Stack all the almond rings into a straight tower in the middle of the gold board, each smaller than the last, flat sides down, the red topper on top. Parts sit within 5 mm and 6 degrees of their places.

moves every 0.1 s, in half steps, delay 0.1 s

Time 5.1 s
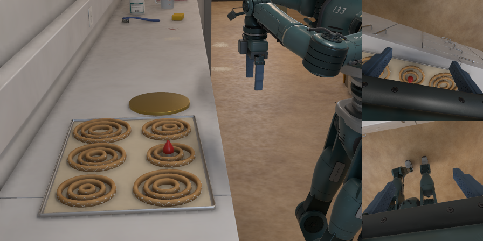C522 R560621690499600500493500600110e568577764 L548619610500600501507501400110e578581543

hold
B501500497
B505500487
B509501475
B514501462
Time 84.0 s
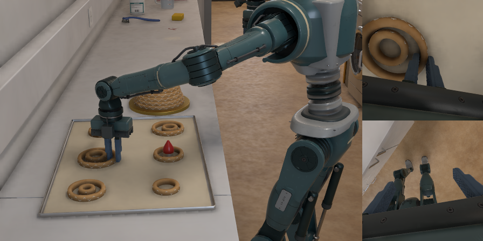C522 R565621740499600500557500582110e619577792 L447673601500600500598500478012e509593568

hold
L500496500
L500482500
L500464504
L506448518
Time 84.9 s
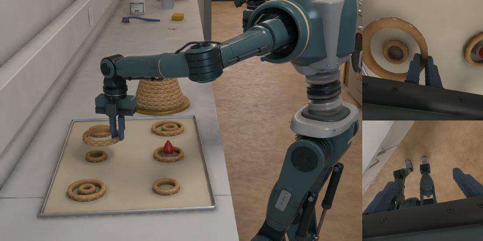C522 R566621740499600500557500582110e619577792 L452657614500600500597500476011e509591567

L532460597e473502527
L533464599500504500500e471506533
L534466599500504500500
L535472599500506500500
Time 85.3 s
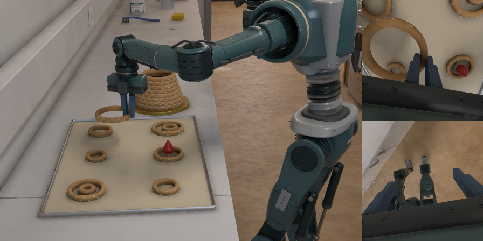C522 R565621740499600500557500582110e619577792 L459649635500600499596500473011e503593574

L533474601502506500500
L533474601502504500500
L535476601500504500500
L535478601500504500500
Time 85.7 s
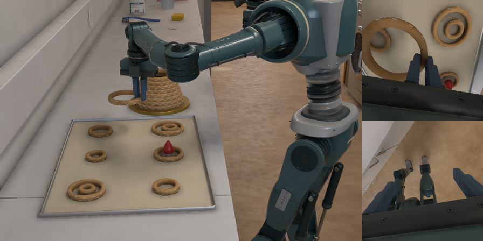C522 R565621740499600500557500582110e619577792 L466643657500600500595500469011e495596588

L533480601500504500500
L533482601500504500500e470500587
L535484601502506500500
L537486605502506500500
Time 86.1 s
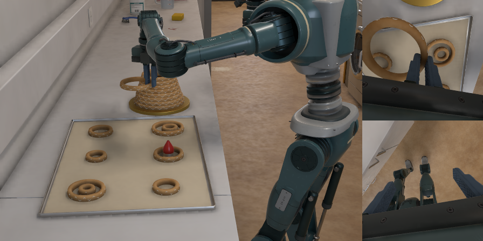C522 R565621740499600500557500582110e619577792 L474639678500600500594500466011e489597606

L535488603500504500500
L533490601500504500500
L535492603502506500500
L535498603502506500500
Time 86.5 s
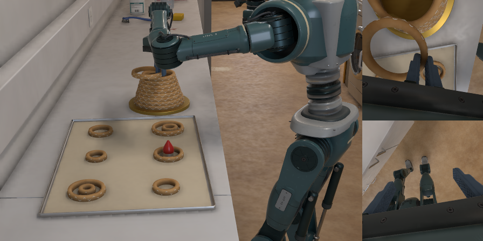C522 R565621740499600500557500582110e619577792 L482637700500600500593500463011e487597627

L533506599
L526516577500502500500
L519522552500504502500
L509516526
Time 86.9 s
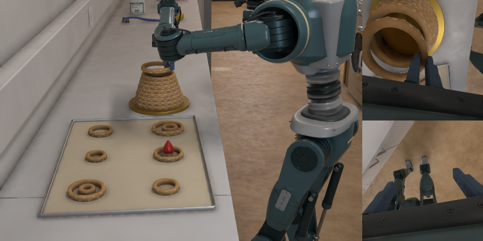C522 R565621740499600500557500582110e619577792 L488640717500600499592500460011e490598644

L502506508502500500500
hold
hold
hold
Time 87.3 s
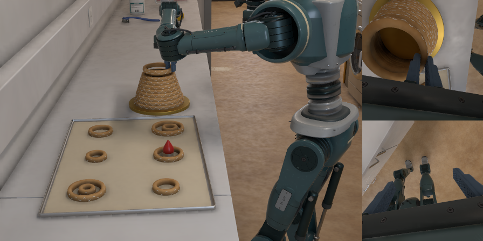C522 R565621740499600500557500582110e619577792 L488641718500600500592500460011e491598644

L500502500
L500506500
L500510500
L500510500
L500506500
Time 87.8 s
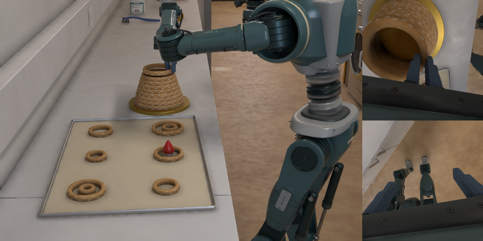C522 R565621740499600500557500582110e619577792 L488642718500600500592500460011e491599644

hold
hold
L500500500500500500509
hold
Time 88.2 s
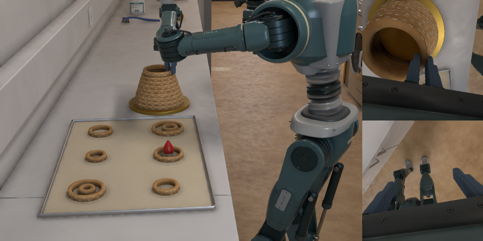C522 R565621740499600500557500582110e619577792 L488643718500600500592500460012e491599644

hold
hold
L500498500
L500484500
L500468496
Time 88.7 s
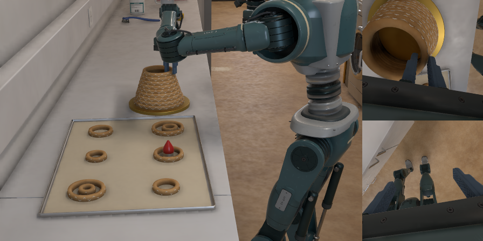C522 R565621740499600500557500582110e619577792 L488642718500600500592500460020e491598644

L497456478500498500500
L489456454500494500500e483462454
L482480426500492500500
L476508403500492500500
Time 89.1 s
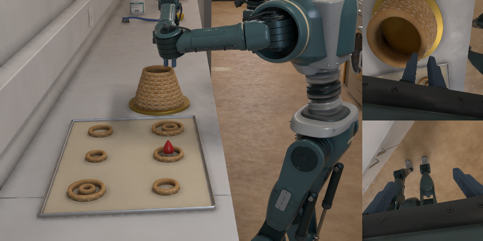C522 R566621740499600500557500582110e619577792 L486634712500600500593500463020e488593635

L477534397500492500500
L477544399500492500500
L476552403498492500500
L478556407498492498500
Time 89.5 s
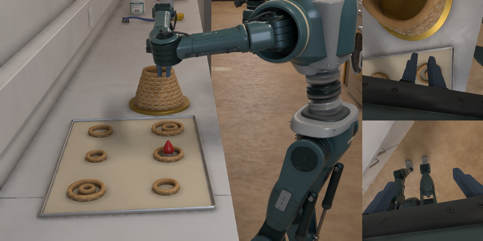C522 R565621740499600500557500582110e619577792 L481641690499600501595501468020e488597613

L478562411500492498500
L478566413500492500500
L480572417498492500500
L484574426500492500500
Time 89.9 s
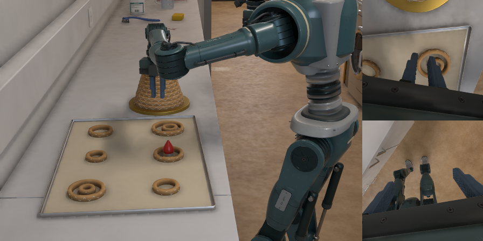C522 R565621740499600500557500582110e619577792 L477655671500600500597500474020e493600596

L487566446500494500500
L493554466500496500500
L496532486
hold
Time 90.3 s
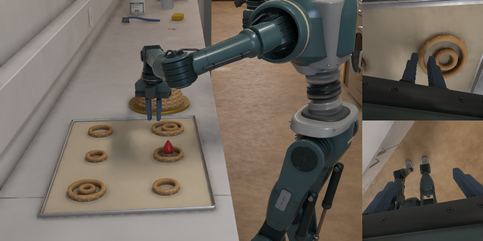C522 R565621740499600500557500582110e619577792 L474668661500600500598500478020e496602589

hold
hold
L498500500
L500504500
L500506500
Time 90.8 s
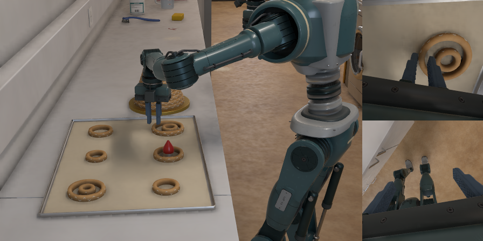C522 R565621740499600500557500582110e619577792 L474669661500600500598500478020e496602589

L500506500
L500506500
L500510500
L500512500
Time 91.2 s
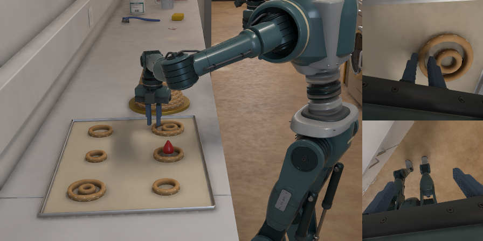C522 R565621740499600500557500582110e619577792 L474670660500600500598500478020e496603589

L500512502
L500510502
L500510500
L502508498
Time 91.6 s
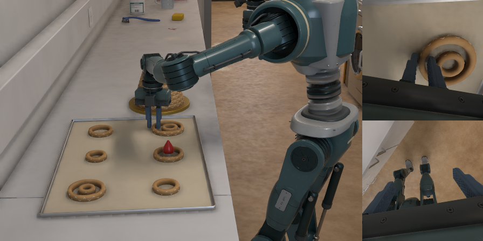C522 R565621740499600500557500582110e619577792 L474673661500600500598500478020e496604590

hold
L500502500
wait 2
L500500500500498500490
hold
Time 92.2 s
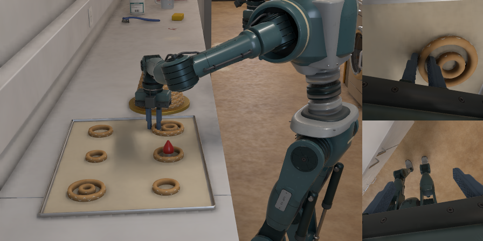C522 R565621740499600500557500582110e619577792 L474673661500600500598500478020e496604590

hold
L500500500500500500497
hold
hold
L500490500
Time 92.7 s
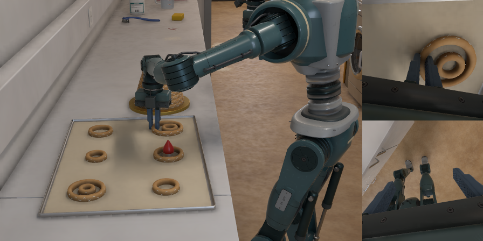C522 R565621740499600500557500582110e619577792 L474673661500600500598500479011e496604590

L500474500
L500452502500496500500
L500434506500490500500
L498420514500484500500
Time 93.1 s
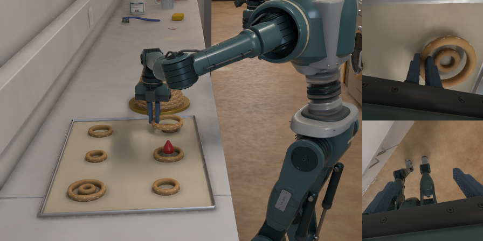C522 R565621740499600500557500582110e619577792 L474664661500600500598500482011e495601589

L497412526500480500500
L493410544500480500500
L491418558500480500500
L490430572500478500500
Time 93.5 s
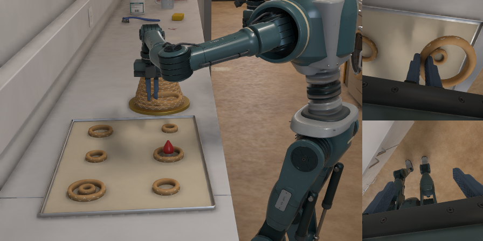C522 R565621740499600500557500582110e619577792 L473646670500600500600500497011e492597597

L488442582500478500500
L488454590500478500500
L488466596500478500500
L486476598500478500500
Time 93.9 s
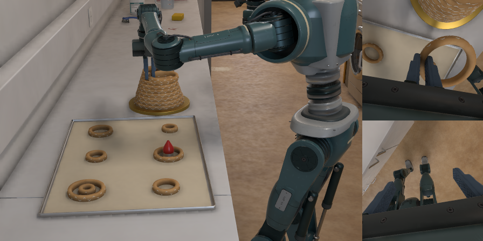C522 R565621740499600500557500582110e619577792 L470635688500600500599500514011e487595617

L485484602500478500500
L485494602500480500500
L485504600500480502500
L488514586500480502500
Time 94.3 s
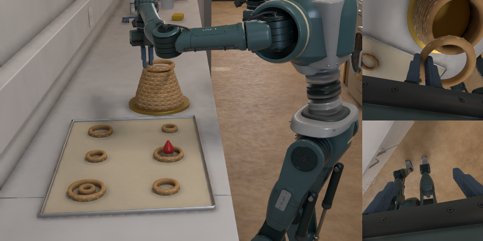C522 R565621740499600500557500582110e619577792 L467634710501600499596500529011e489592640

L490522564502484502500
L493522538502492500500
L496512514
hold
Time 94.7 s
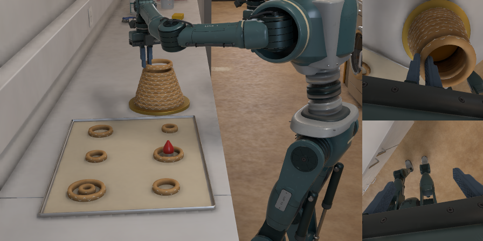C522 R565621740499600500557500582110e619577792 L466637719501600500593500536011e492592650

hold
hold
hold
L500502500
L500504500500498500500
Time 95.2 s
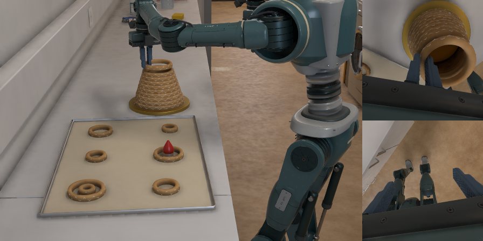C522 R565621740499600500557500582110e619577792 L466637719500600500593500536011e492592649

L498506500
L498506500
L500506500
L500508500
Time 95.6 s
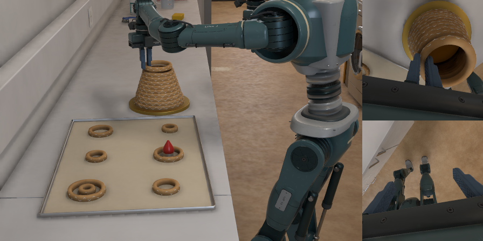C522 R565621740499600500557500582110e619577792 L466639719500600500593500537011e492593650

L500508500
hold
hold
hold
L500498500500500500540
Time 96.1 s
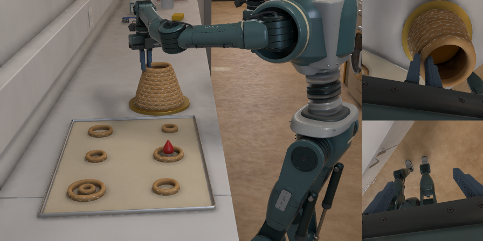C522 R565621740499600500557500582110e619577792 L466640719500600500593500537011e492593650

L500498500500500500540
L500496500500500500540
L500494500500500500540
L500484500500500500540
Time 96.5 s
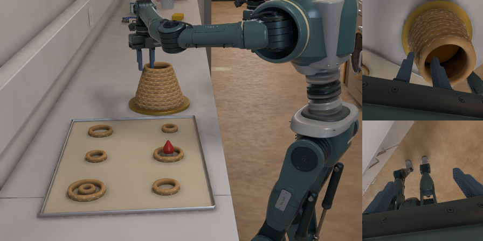C522 R565621740499600500557500582110e619577792 L466639719500600500593500537041e492593650

L500474496500500500540
L495464472500502500540
L489464442500502500540
L482474414500500500540
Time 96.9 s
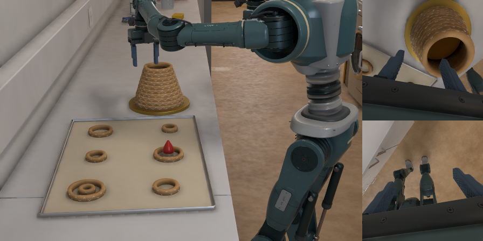C522 R566621740499600500557500582110e619577792 L465632713500600500593500536077e490591644

L481492397500500500533
L479504389
L479510387
L481514389500502498500
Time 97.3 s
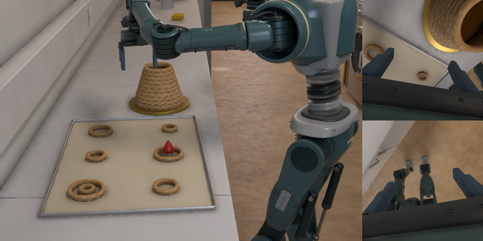C522 R565621740499600500557500582110e619577792 L460632690500600500593500536110e487592622

L481516391
L479520391
L479520389498502500500
L479522391
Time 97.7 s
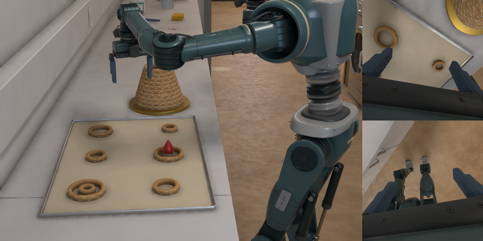C522 R565621740499600500557500582110e619577792 L456636667500600500594500535110e490594601

L481522393
L481524391
L479524391500502500500
L479526391
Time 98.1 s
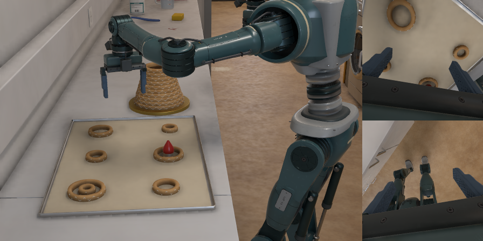C522 R565621740499600500557500582110e619577792 L451641643500600500594500534110e497593584

L481526391
L481526391
L479526391500502500500
L479528391
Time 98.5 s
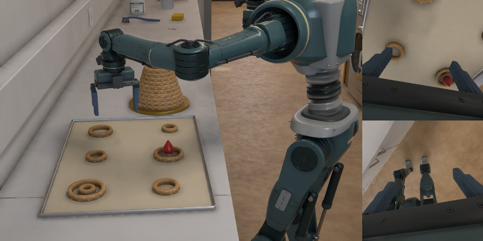C522 R565621740499600500557500582110e619577792 L447646620500600500595500533110e505591572

L481530395
L481530395
L481530393
L479530393500502500500
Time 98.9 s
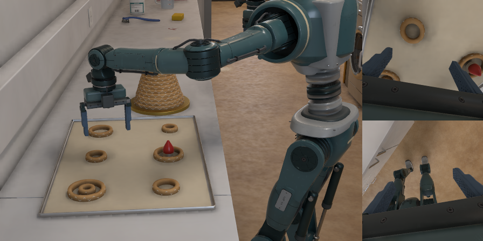C522 R565621740499600500557500582110e619577792 L442653597500600500595500532110e510589566

L479532395
L481534395
L481536395
L481536397500502500500
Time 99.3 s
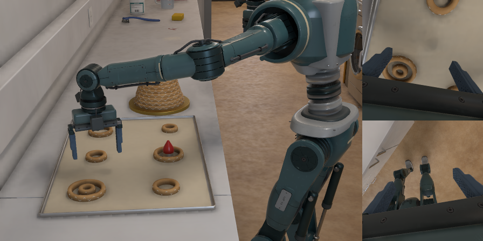C522 R565621740499600500557500582110e619577792 L438660574500600500595500532110e511590566

L482538402
L484536418
L489530442
L495518472
